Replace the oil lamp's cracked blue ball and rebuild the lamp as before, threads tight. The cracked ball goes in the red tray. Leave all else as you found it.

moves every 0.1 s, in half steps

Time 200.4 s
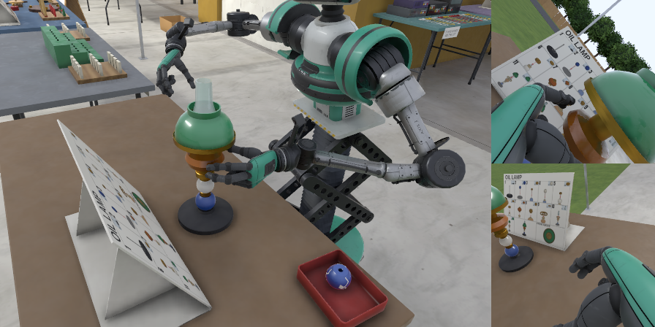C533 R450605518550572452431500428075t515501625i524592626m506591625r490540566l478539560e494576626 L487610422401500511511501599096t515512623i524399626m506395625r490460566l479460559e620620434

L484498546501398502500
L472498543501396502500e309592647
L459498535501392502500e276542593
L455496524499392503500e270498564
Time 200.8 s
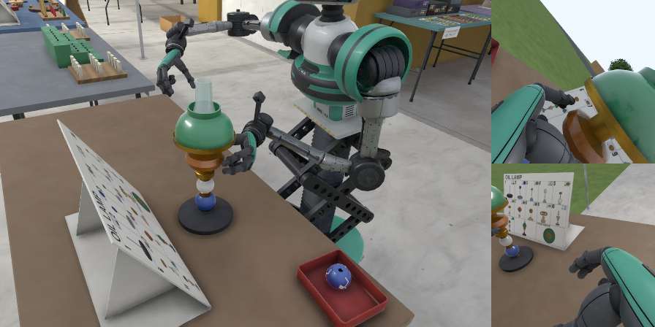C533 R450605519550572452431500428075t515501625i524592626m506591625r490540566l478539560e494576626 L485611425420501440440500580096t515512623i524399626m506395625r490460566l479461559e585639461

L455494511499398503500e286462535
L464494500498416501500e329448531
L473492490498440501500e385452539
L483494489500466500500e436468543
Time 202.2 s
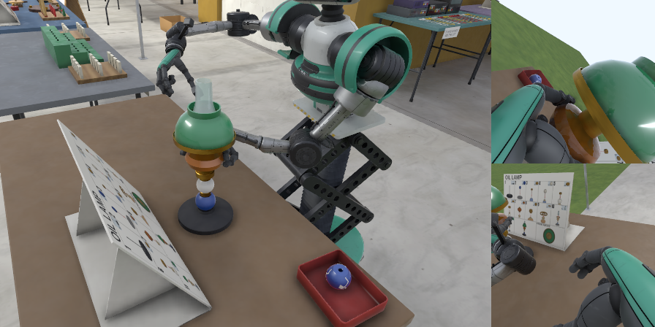C533 R450605519550572452431500428075t515501625i524592626m506591625r490540566l478539560e494576627 L480611423474500403403500526089t515504624i524399626m506401625r490460566l479461559e547629472

L502498499500504500500m500505500
L504498501500512500500m500505500e519510481
L506500498500524500500t500497501m501500500e538520462
L507500496500548500500t500491501i500499500m500503500r500500499e574534443
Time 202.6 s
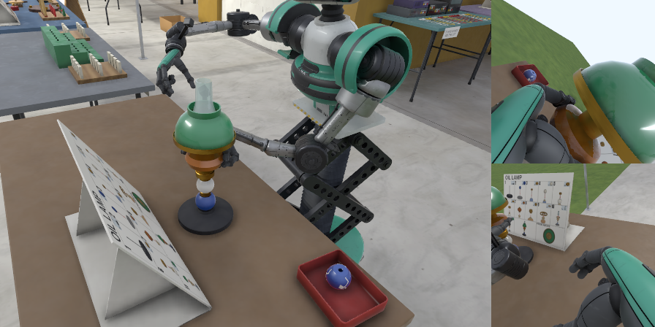C533 R450605519550572452431500428075t515501625i524592626m506591625r490540566l478539560e494576626 L480611423463500407407500537088t515505624i523399626m506403625r490460566l479461559e551632468

L510502492500570500500t501485502i500503501m500505500r500500497l501500498e613540436
L514500491499586498500t500481501i500506501m500509500
L515500489499594498500t499483501i500507502r500500497l501499497e663514421
L512500485500596500500m500509500r500500497l501500497
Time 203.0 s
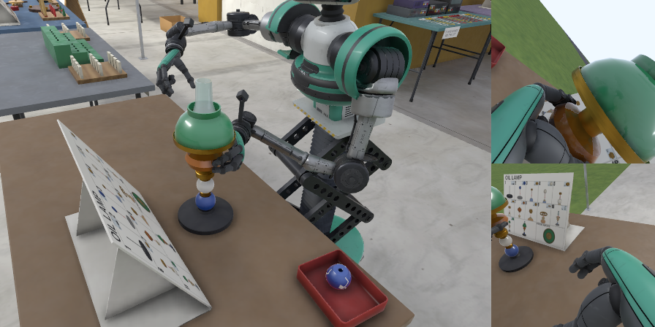C533 R450605519550572452431500428075t515501625i524592626m506591625r490540566l478539560e494576627 L480611423421500438438500579084t516502625i524402626m506404625r490460563l479461557e578638454

L511500482500598500500i500503501r500500497
L509500478499598498500i499505501r500500497l500500498
L507500477499598498500r500500497l500500498
L505500477500598500500
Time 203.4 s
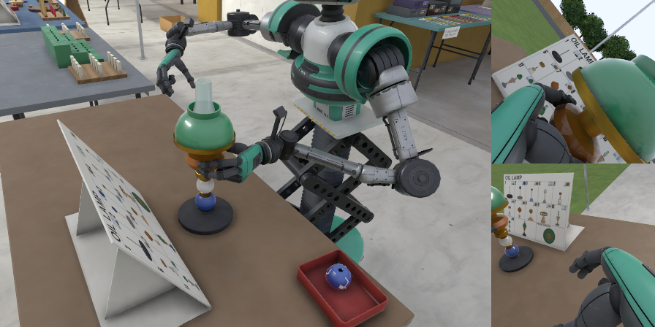C533 R450605519550572452431500428075t515501625i524592626m506591625r490540566l478539560e494576627 L480609423401500511511500599084t516502624i524403627m506404625r490460559l479461554e608622428

L503498478500598500500t497483501i499502500r500499497l500499498e567362405
L498500482500586500500e532436464
L495502485499574496500e502528525
L493506486499560496500t495486500m502511500r499499499l500499499e477574550
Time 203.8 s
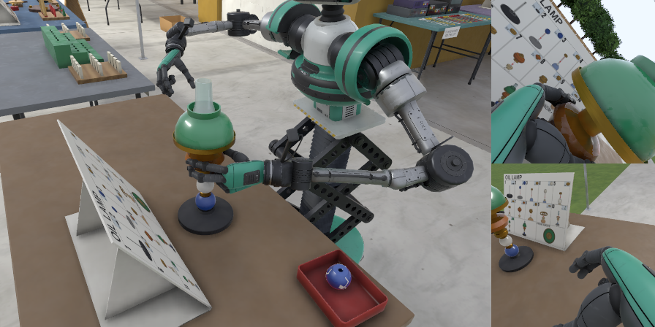C533 R450605519550572452431500428075t515501625i524592626m506591625r490540566l478539560e494576626 L480609423422499563563500578083t518500625i524401626m505403625r491459557l479460552e616608418

L495504487499546498500t494487500i500504501e465564539
L499502490500530500500e468538517
L500502494498516501500t492487500r500498499l500499499
hold
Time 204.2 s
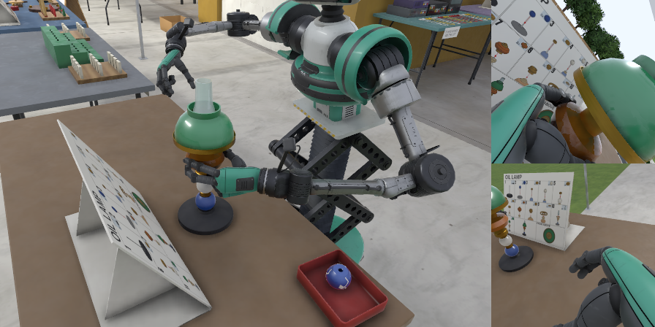C533 R450606518550572452431500428075t515501625i524592626m506591625r490540566l478539560e494576626 L480609422434500575575500566083t518500625i524401626m506403625r490458556l478458551e612616423

hold
hold
Lt495492501i500503501m501506501
Lt499499500i500501500m500501500
Lt500501500i500499500m500499500
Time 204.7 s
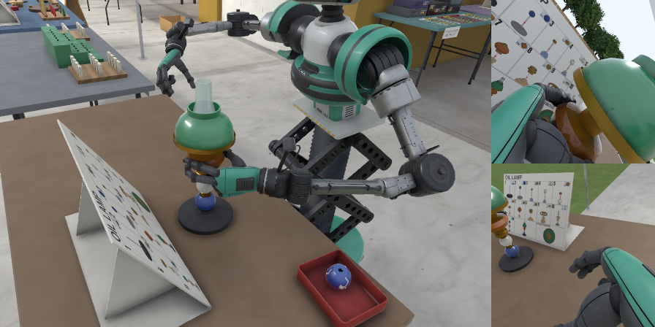C533 R450605519550572452431500428075t515501625i524592626m506591625r490540566l478539560e494576627 L481609422434500575575500566084t518501625i525401626m506403625r490457556l478458551e611616423

Lt500502500i500499500m500499500
Lt500502500i499498500m500498500
L501498496t499502500i499499500m500498500
L512500479500504500500t499508498i499498499m500492500r500502502l500501502
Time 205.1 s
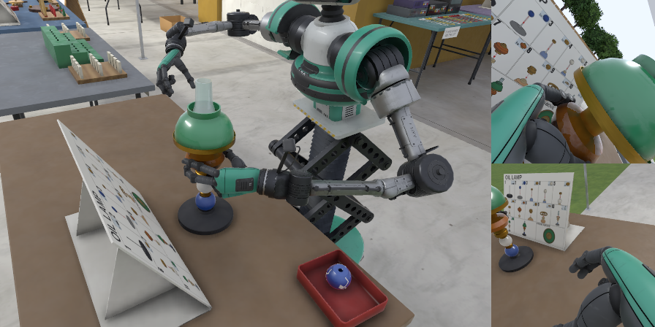C533 R450605519550572452431500428075t515501625i524592626m506591625r490540566l478539560e494576627 L481609422435500576576500565089t518504625i524398626m506401625r490457556l478458551e611617423

L527500461502508499500t498509498i499496498r500501504l500501503
L541500442i500496499r500502507l501502506
L549500433500504500500t498503499l500501504
L552500429500504500500r500500504l500500503
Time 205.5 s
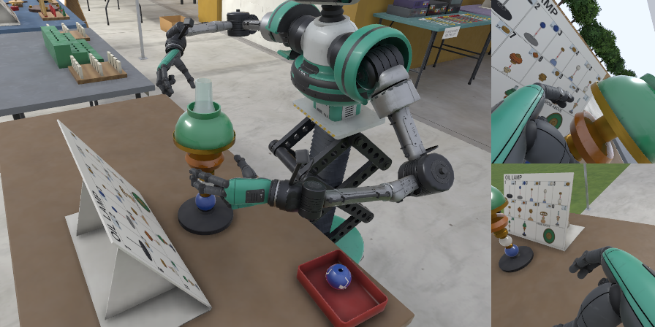C533 R450605519550572452431500428075t515501625i524592626m506591625r490540566l478539560e494576627 L488609411438500578578500562096t516512623i524394624m506394625r490459562l478460556e613617425

L551500432t499500500r500500502l500500502e510492499
L551500432r500500502e509490495
L549500433e507490496
L542500443r500500502l501500501
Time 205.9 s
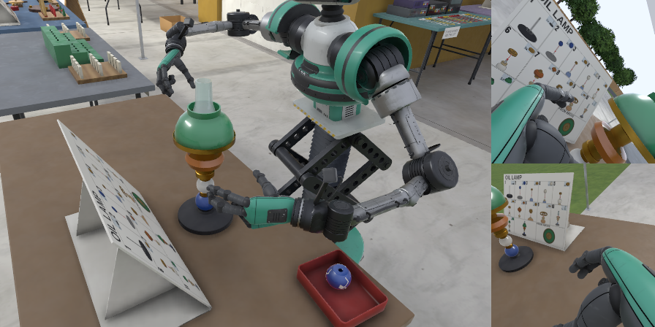C533 R450605519550572452431500428075t515501625i524592626m506591625r490540566l478539560e494576627 L498609399439500579579500561096t515512623i524394624m506393625r490459564l478460558e615616425

L532500457m500500501r500501501
L518500477
Ll500501501
hold
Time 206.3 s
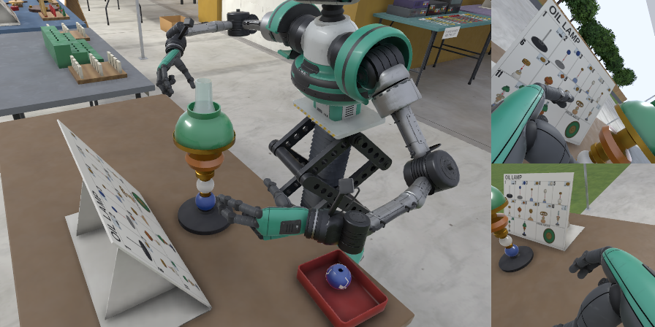C533 R450605519550572452431500428075t515501625i524592626m506591625r490540566l478539560e494576627 L503609392439500579579500561096t515512623i524394624m506393626r490460566l479460559e615615424

hold
L500500500
hold
hold
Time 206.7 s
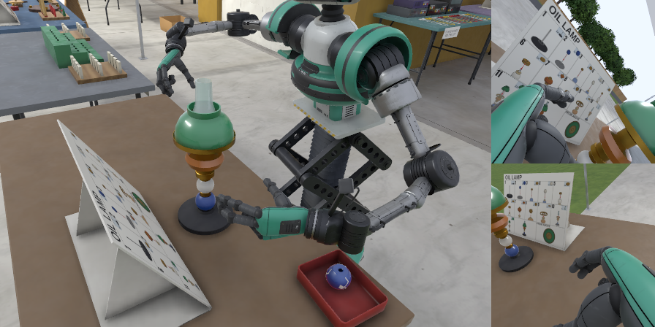C533 R450605519550572452431500428075t515501625i524592626m506591625r490540566l478539560e494576627 L503609392439500579579500561096t515512623i524394624m506393626r490460566l478461559e615615424

hold
hold
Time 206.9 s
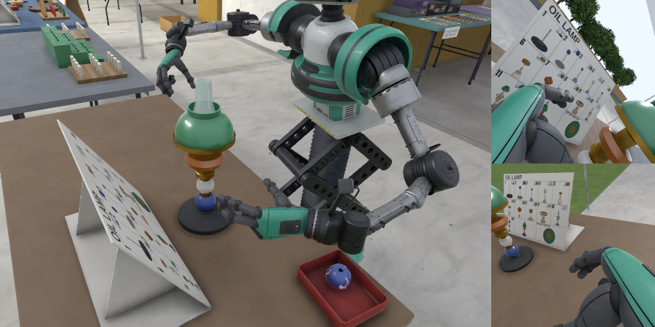C533 R450605519550572452431500428075t515501625i524592626m506591625r490540566l478539560e494576627 L503609392439500579579500561096t515512623i524394624m506393626r490460566l478461559e615615424

hold
hold
hold
hold
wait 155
done
